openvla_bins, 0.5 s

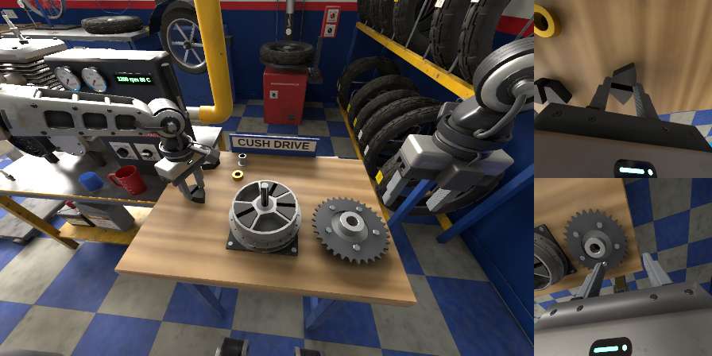R 262 41 348, 0 70 71, 99 12 -12, 66. L -199 30 524, -1 70 71, -46 63 -63, 39. Base. Head 6 45. Camera 427, 0 -70 -71

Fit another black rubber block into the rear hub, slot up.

128 128 128 128 128 128 153 135 122 107 128 121 121 65 128 128 128 128 128
